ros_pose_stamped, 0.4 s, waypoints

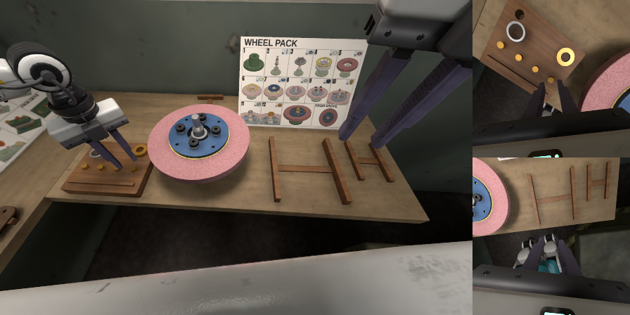R 300 -210 303, 0 0 -100, -42 -91 0, 35. L 450 284 90, 0 0 -100, 58 -81 -1, 30. Base. Head -5 54. Camera 143 -7 485, 58 -6 -81, -9 -100 0
right_pose: {position: {x: 0.3000, y: -0.2103, z: 0.3028}, orientation: {x: -0.977, y: 0.213, z: -0.001, w: 0.000}}
right_gripper: {position: 0.0351}
left_pose: {position: {x: 0.4496, y: 0.2836, z: 0.0899}, orientation: {x: -0.952, y: -0.306, z: 0.001, w: 0.002}}
left_gripper: {position: 0.0301}
base: {forward: 0.0000, left: 0.0000, turn_left: 0.000}
head: {pan: -0.095, tilt: 0.943}

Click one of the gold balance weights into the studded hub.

right_pose: {position: {x: 0.2998, y: -0.2106, z: 0.3028}, orientation: {x: -0.977, y: 0.213, z: -0.001, w: 0.000}}
left_pose: {position: {x: 0.4520, y: 0.2850, z: 0.0457}, orientation: {x: -0.951, y: -0.308, z: -0.001, w: 0.000}}
base: {forward: 0.0001, left: 0.0000, turn_left: 0.000}
head: {pan: -0.096, tilt: 0.943}
